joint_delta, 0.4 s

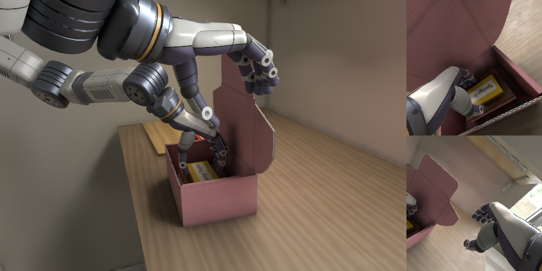R joints 91 66 -99 103 44 -24 50, 662 -277 1089, 45 15 -88, 83 28 47, 60, tips 15 9 124, 21 84 126, 4 84 125, -12 85 122, -27 87 109. L joints 52 0 -57 64 13 -73 53, 668 -44 888, 0 -1 -100, -100 -1 0, 62, tips 15 -8 124, 21 -85 125, 4 -85 125, -12 -85 122, -28 -87 109. Torso joints 757. Base. Camera 538 -648 1181, 21 92 -33, 97 -23 -4

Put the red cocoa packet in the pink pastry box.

R500499500500499499501500t500500500i500500500m500500500r500499500l500500500 L522573528607549427466504t500502500i500497500m500498500r500497500l501500500
